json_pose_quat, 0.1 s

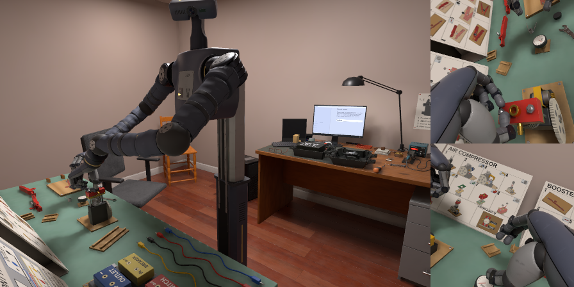R 496 -280 984, 29 51 -81, 83 29 48, 46, tips 15 16 124, 24 77 126, 7 77 126, -10 40 66, -21 39 60. L 516 -55 983, 1 0 -100, -59 81 -1, 3, tips 19 -31 106, 19 -54 107, 6 -43 74, -10 -40 66, -21 -39 60. Base. Camera 637 978 1383, -54 -81 -23, -83 56 -2
{"right": {"position": [0.496, -0.280, 0.984], "rotation": [0.016, -0.511, -0.803, -0.307], "gripper": 0.046, "thumb": [0.015, 0.016, 0.124], "index": [0.024, 0.077, 0.126], "middle": [0.007, 0.077, 0.126], "ring": [-0.010, 0.040, 0.066], "little": [-0.021, 0.039, 0.060]}, "left": {"position": [0.516, -0.055, 0.983], "rotation": [0.003, -0.308, 0.951, -0.003], "gripper": 0.003, "thumb": [0.019, -0.031, 0.106], "index": [0.019, -0.054, 0.107], "middle": [0.006, -0.043, 0.074], "ring": [-0.010, -0.040, 0.066], "little": [-0.021, -0.039, 0.060]}, "base": [0.000, 0.000, 0.000]}

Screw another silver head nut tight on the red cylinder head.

{"right": {"position": [0.498, -0.280, 0.983], "rotation": [0.017, -0.511, -0.803, -0.307], "middle": [0.007, 0.078, 0.125]}, "left": {"position": [0.517, -0.053, 0.974], "rotation": [0.002, -0.307, 0.952, 0.002], "gripper": 0.000, "thumb": [0.018, -0.035, 0.105], "index": [0.019, -0.052, 0.106], "little": [-0.021, -0.040, 0.060]}}
